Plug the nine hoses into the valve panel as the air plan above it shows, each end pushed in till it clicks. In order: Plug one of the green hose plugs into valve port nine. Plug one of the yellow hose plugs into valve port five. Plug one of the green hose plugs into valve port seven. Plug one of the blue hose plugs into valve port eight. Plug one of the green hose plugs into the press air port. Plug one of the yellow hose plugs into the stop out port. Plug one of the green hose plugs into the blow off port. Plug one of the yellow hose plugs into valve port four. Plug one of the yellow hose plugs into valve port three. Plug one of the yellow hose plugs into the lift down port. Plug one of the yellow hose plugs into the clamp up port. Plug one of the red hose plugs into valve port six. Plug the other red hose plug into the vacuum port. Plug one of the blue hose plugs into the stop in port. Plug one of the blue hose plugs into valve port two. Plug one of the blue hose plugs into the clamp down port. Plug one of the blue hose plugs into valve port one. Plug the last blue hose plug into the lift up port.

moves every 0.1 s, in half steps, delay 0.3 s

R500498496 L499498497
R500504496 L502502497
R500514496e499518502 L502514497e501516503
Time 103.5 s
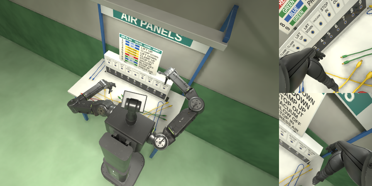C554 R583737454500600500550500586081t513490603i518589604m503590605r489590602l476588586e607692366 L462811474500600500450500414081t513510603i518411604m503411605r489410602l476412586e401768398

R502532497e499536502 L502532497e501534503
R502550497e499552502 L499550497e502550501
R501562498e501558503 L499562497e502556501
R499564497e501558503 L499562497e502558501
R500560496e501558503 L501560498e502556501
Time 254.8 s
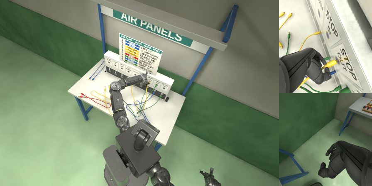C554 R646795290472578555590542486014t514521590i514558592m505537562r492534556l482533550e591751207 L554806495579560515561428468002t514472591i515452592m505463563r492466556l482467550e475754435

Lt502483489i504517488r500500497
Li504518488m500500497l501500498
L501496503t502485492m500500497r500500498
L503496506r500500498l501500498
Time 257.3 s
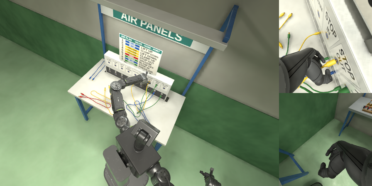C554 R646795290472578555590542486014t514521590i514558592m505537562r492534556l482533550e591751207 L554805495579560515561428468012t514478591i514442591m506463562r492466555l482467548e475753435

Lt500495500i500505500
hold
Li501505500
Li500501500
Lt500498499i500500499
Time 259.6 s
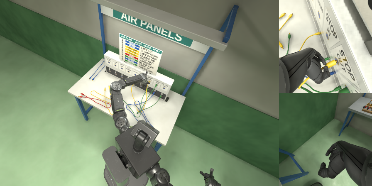C554 R645795289472578556590542486014t514521590i514558592m505537562r492534556l482533550e592751207 L554805495578560515562428468000t514468590i515451590m506463555r492466550l482467545e477753435

hold
hold
L508502511
L503500504r500499499
L501498503
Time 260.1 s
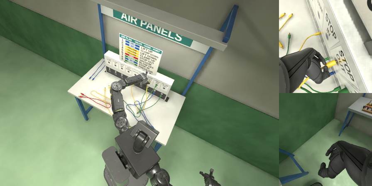C554 R645794289472578556590542486014t514521590i514558592m505537562r492534556l482533550e592751207 L554805495578560515562428468000t514467589i515450590m506462553r492466548l482465543e477753435

L500496504
L501496510
L504496514
L508498518
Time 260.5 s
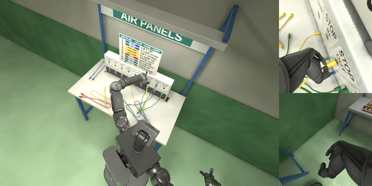C554 R646795290472578556590542486014t514521590i514558592m505537562r492534556l482533550e592751207 L554805495578560515561428468000t514467589i515450590m506462553r492465547l482465543e476753435

L510500519
L510502519
hold
L508500511
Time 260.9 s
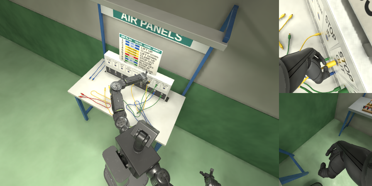C554 R645795289472578556590542486014t514521590i514558592m505537562r492534556l482533550e592751207 L554804496578560515561428468000t514467590i515450590m506462553r492465547l482465543e476753435

hold
hold
hold
R498506520498498499500 L506504501t502491495i502509496
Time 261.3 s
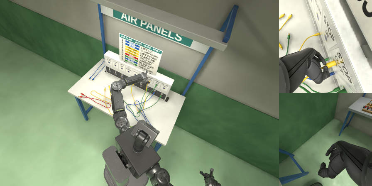C554 R645795289472578556590542486014t514521590i514558592m505537562r492534556l482533550e592751207 L554804497578560515562428468000t513467590i515450590m506462553r492465547l482465543e477753435

R493514537499496497500 L502504492t500499500i500501500
R483526571500494496500 L499502493t500501500i500499500
R474536595500492491500 L491496495t499502500i499498500
R465540616500490491500 L479486493t499503500i499497500
R459538626501488489500 L466480488t500503500i500497500
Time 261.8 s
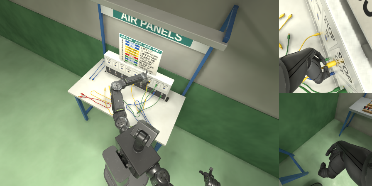C554 R645795292472579555590541487014t514521590i514558592m505537562r492534556l482533550e593751208 L554805497579560515561428468000t514468590i516451590m506462553r492465547l482465543e477753435

R453534632501488489500 L452478466t500509501i499493501m500501504r500500501l500501502
R451530636503490490500 L444480445i499495501m500500505r500501505l500501504
R451526636502492492500e594552615 L437486421502504501500m500500505r500501504l501502504
R449524636502492492500 L432490405502510501500t501503500m500500505l500500502
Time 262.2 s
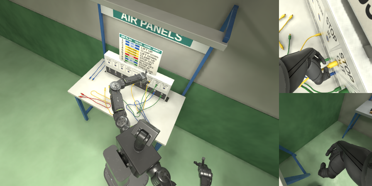C554 R640802310473580553592537492014t514521590i514558592m505537562r492534556l482533550e606756216 L552803496578560515561428468003t513470590i515448590m506462553r492465547l482465543e473753434

R449520636502492492500 L430496396503524506500r500501503l500500501
R447518635501492494500e567524646 L432500393506540510500m499501503l500500501
R447514631501494494500e557494647 L440502395509554512500l501501502
R452510622501494494500e544470646 L449502398511564513500m500500501r500500502e433532444
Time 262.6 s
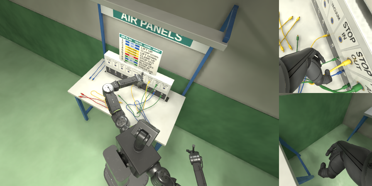C554 R633807330473581552594533497014t514521590i514558592m505537562r492534556l482533550e622765234 L543801487579560515561428467013t513478591i514443591m506463558r492466551l482467547e459756429

R462508596e529466615 L467498408513568514500
R473506568502496497500e516466587 L483494415515570513500l500500501
R485502535501498498500e507474550 L502486423516570512500e479498481
L517480429517570510500e492492493
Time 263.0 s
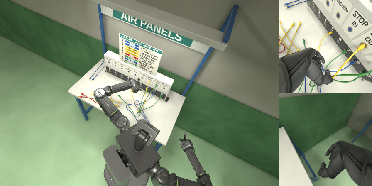C554 R623810356474582552596529502014t514521590i514558592m505537562r492534556l482533550e632767260 L531801467576565497554435447013t514479590i514443591m505464562r492467554l482468549e445761419

L531474437517570507500e503490506
L536472444518570505500
L536472449519566504500
L530474455518562501500
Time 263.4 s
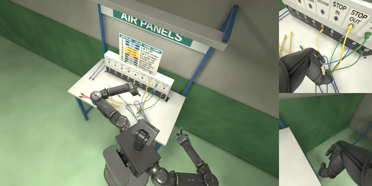C554 R620811365475582551596528503014t514521590i514558592m505537562r492534556l482533550e634762271 L530800453565572475532444423013t514479590i514443591m505463562r492467555l482468550e440763414

L522480462514550499500
L511486472510536499500
L505490482
hold
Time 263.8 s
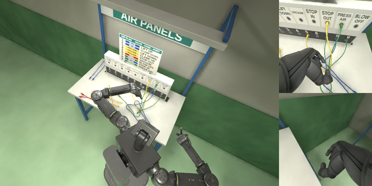C554 R620811365474582551596528503014t514521590i514558592m505537562r492534556l482533550e634762271 L536796444550577460500454411013t514479590i514443591m505463562r492467555l482468550e442762416

hold
hold
hold
hold
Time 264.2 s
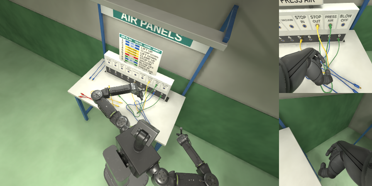C554 R620811365475582551596528503014t514521590i514558592m505537562r492534556l482533550e634762271 L537794440544579456486458410013t514479590i514443591m505463562r492467555l482468550e442761416

hold
R500500496
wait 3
R501498498
B499505503
B498513509
R496498500 B497523516
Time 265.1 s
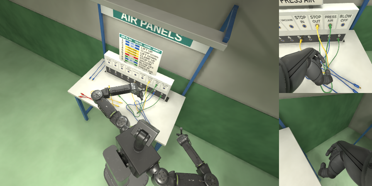C554 R620811365474582551596528503014t514521590i514558592m505537562r492534556l482533550e634763270 L537794440544578456486458410013t514479590i514443591m505463562r492467555l482468550e442761416

B495532523
B493540528
B492547533
B491553538
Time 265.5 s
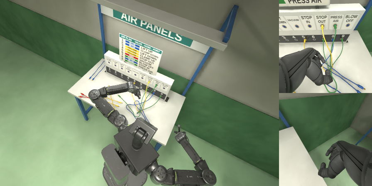C554 R614811372473582551596528507014t514521590i514558592m505537562r492534556l482533550e631762277 L529793445545579458489458410013t514479590i514443591m505463562r492467555l482468550e436761418

B490557541
B489560543
B489563545
B489563545
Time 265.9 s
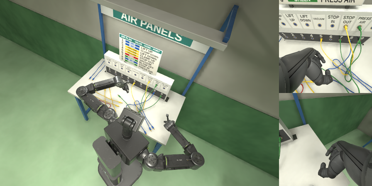C554 R595811394468582548595528515014t514521590i514558592m505537562r492534556l482533550e619762302 L503794459549579462497458409013t514479590i514443591m505463562r492467555l482468550e411761424

B489562544
B489559542
B490556539
B491550536
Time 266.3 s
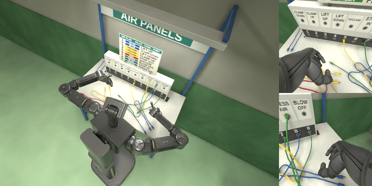C554 R558811425462582543592528529014t514521590i514558592m505537562r492534556l482533550e600762334 L459794476554578469510458410013t514479590i514443591m505463562r492467555l482468550e378761428

B493543531
B494535525
B496527519
B497518513
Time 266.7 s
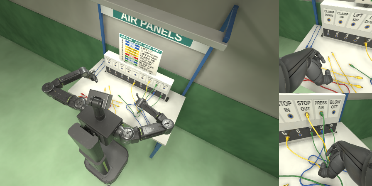C554 R528811445457582538588528539014t514521590i514558592m505537562r492534556l482533550e578762360 L423794485557578476520458412013t514479590i514443591m505463562r492467555l482468550e347761427

B499509506
hold
hold
hold
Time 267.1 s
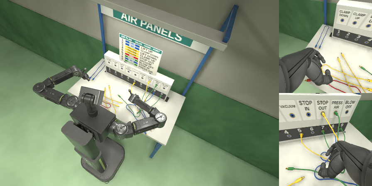C554 R513811453456582536586528543014t514521590i514558592m505537562r492534556l482533550e566762372 L406794487558578479525458413013t514479590i514443591m505463562r492467555l482468550e331761426

hold
hold
hold
hold
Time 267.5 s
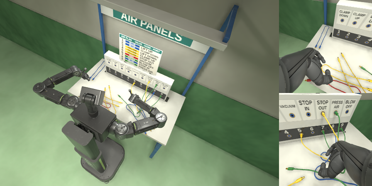C554 R514811453455582536586528543014t514521590i514558592m505537562r492534556l482533550e566762373 L407794487558579479525458413013t514479590i514443591m505463562r492467555l482468550e330761426

hold
R493500508502496497500e493492517
R481502521506490494500e487482532
R463512546509482489500e476490555
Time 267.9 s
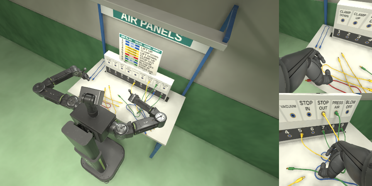C554 R514811453455582536586528543014t514521590i514558592m505537562r492534556l482533550e566762373 L407794487558578479525458413013t514479590i514443591m505463562r492467555l482468550e330761426

R448524565512476486500e468502569
R436544574514474483500
R429562573516472484500
R432574565515476485500
